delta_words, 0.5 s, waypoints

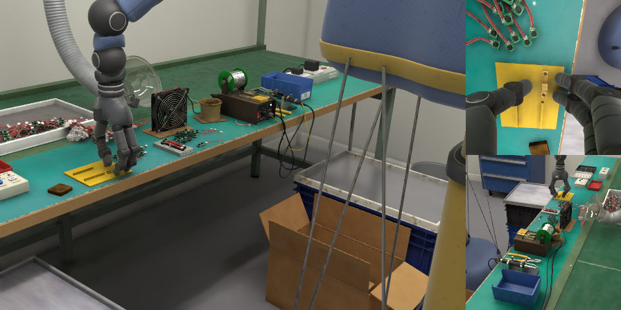R -274 546 1271, 0 100 1, 76 1 -65, 32, tips 0 -28 176, 15 26 178, -15 26 178. Camera 574, 2 37 93, 100 -4 0

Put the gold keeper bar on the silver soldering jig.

R right 0 tipaway 0 close 13t500506500i500492500m500492500
